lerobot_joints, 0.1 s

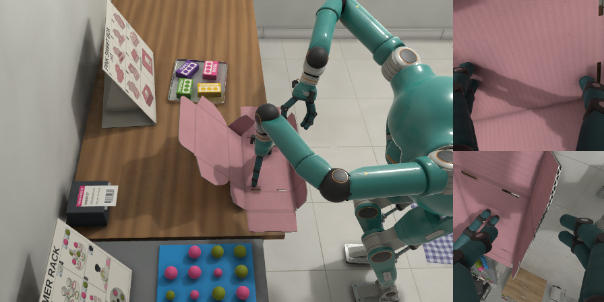R joints 130 86 -88 132 -85 54 57, 461 -113 870, 26 40 -88, -89 -25 -38, 78, tips 0 -48 145, 12 47 147, -12 47 147. L joints 118 40 -70 76 -90 94 132, 586 36 816, 0 -1 -100, 34 94 0, 126, tips 0 75 145, 12 -74 147, -12 -74 147. Torso joints 318. Base. Camera 779 1124 2094, -5 -67 -74, -100 4 3
{"right_j1.pos": 129.9, "right_j2.pos": 85.7, "right_j3.pos": -88.3, "right_j4.pos": 132.0, "right_j5.pos": -85.3, "right_j6.pos": 53.9, "right_j7.pos": 56.8, "right_grip.pos": 62, "right_thumb_x.pos": 0.0, "right_thumb_y.pos": -48.0, "right_thumb_z.pos": 145.5, "right_index_x.pos": 11.5, "right_index_y.pos": 46.8, "right_index_z.pos": 146.8, "right_middle_x.pos": -11.5, "right_middle_y.pos": 46.9, "right_middle_z.pos": 146.8, "left_j1.pos": 117.8, "left_j2.pos": 40.1, "left_j3.pos": -70.2, "left_j4.pos": 76.1, "left_j5.pos": -90.1, "left_j6.pos": 94.2, "left_j7.pos": 132.0, "left_grip.pos": 100, "left_thumb_x.pos": 0.0, "left_thumb_y.pos": 74.7, "left_thumb_z.pos": 145.4, "left_index_x.pos": 11.5, "left_index_y.pos": -74.1, "left_index_z.pos": 146.8, "left_middle_x.pos": -11.5, "left_middle_y.pos": -73.8, "left_middle_z.pos": 146.9, "t1.pos": 318.1, "forward.pos": 0.0, "left.pos": 0.0, "turn_left.pos": 0.0}

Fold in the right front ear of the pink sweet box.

{"right_j1.pos": 125.4, "right_j2.pos": 89.1, "right_j3.pos": -87.3, "right_j4.pos": 129.3, "right_j5.pos": -76.7, "right_j6.pos": 48.7, "right_j7.pos": 39.2, "right_grip.pos": 63, "right_thumb_x.pos": 0.0, "right_thumb_y.pos": -49.0, "right_thumb_z.pos": 145.4, "right_index_x.pos": 11.5, "right_index_y.pos": 48.0, "right_index_z.pos": 146.7, "right_middle_x.pos": -11.5, "right_middle_y.pos": 48.1, "right_middle_z.pos": 146.7, "left_j1.pos": 117.2, "left_j2.pos": 39.9, "left_j3.pos": -70.7, "left_j4.pos": 76.0, "left_j5.pos": -90.4, "left_j6.pos": 93.9, "left_j7.pos": 131.6, "left_grip.pos": 92, "left_thumb_x.pos": 0.0, "left_thumb_y.pos": 68.0, "left_thumb_z.pos": 147.6, "left_index_x.pos": 11.5, "left_index_y.pos": -68.4, "left_index_z.pos": 149.2, "left_middle_x.pos": -11.5, "left_middle_y.pos": -69.6, "left_middle_z.pos": 148.4, "t1.pos": 317.7, "forward.pos": 0.0, "left.pos": 0.0, "turn_left.pos": 0.0}
